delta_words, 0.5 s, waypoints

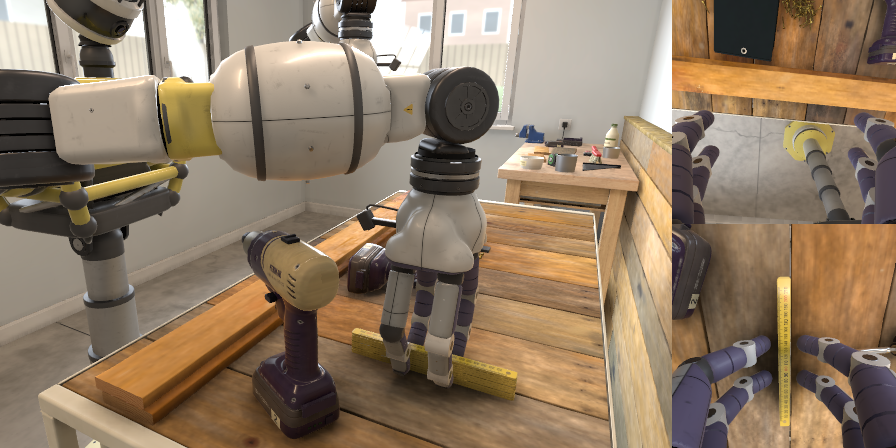R 134 358 551, 0 100 1, 46 0 89, 38, tips 30 -32 234, 29 32 235, -29 32 234, -29 -32 235. L 46 133 1181, 0 100 0, -39 0 -92, 202, tips 29 117 235, 29 -117 235, -29 -117 235, -29 117 235. Camera 1289, 0 30 96, 100 -1 0

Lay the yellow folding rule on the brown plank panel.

R right 0 tipaway 0 close 10t500504500i500495500m500495500r500506500 L right 0
